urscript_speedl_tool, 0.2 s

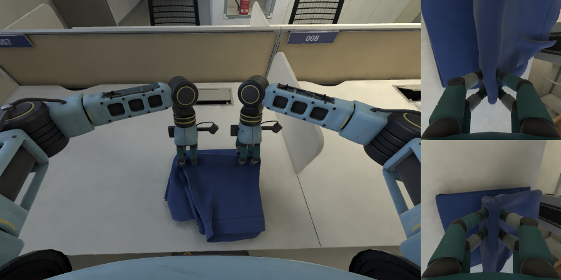R 113 490 264, 2 92 -39, 3 -39 -92, 3, tips 20 -6 130, 19 13 131, -19 11 131, -19 -7 130. L -68 490 260, 1 92 -38, 4 -38 -92, 1, tips 18 8 130, 19 -9 131, -19 -8 132, -19 10 132. Base. Head 0 55. Camera 1348, 0 82 57, 100 0 0

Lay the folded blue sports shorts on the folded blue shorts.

speedl(in_tool([-0.003, -0.049, 0.012, -0.19, 0.02, 0.01]), a=5) # right
rq_move(255) # right
set_thumb([0.000, 0.000, 0.000]) # right
set_index([0.000, 0.000, 0.000]) # right
set_middle([0.000, 0.000, 0.000]) # right
set_ring([0.000, 0.000, 0.000]) # right
speedl(in_tool([0.004, -0.050, 0.017, -0.20, 0.00, -0.03]), a=5) # left
rq_move(255) # left
set_thumb([0.000, 0.000, 0.000]) # left
set_index([0.000, 0.000, 0.000]) # left
set_middle([0.000, 0.000, 0.000]) # left
set_ring([0.000, 0.000, 0.000]) # left
set_base([0.000, 0.000, 0.00])
set_head([0.00, 0.00])
